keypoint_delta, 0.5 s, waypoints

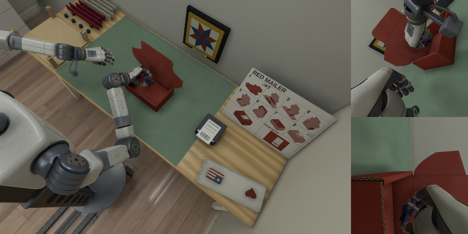R -109 961 617, 71 70 -6, 16 -8 98, 18, tips 15 29 124, 21 66 126, 4 59 124, -12 56 122, -27 59 110. L -328 938 713, 26 91 33, -95 30 -6, 30, tips 15 -24 124, 21 -69 126, 4 -69 125, -12 -70 122, -27 -72 109. Base. Camera 1837, 5 92 39, 100 -5 0

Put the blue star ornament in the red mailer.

R500556501501500506499500498t500501500i500499500m500500500r500501500l500501500 L500499501505499500496502498t500500500i500500500m500500500r500500500l500500500 B499500500
